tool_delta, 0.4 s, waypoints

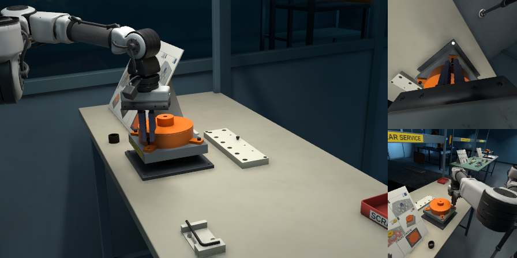R -121 387 1065, 0 100 1, -100 0 7, 8. Base. Camera 490, -1 33 94, 100 3 0

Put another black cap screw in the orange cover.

R500500504499500501492 B500500500
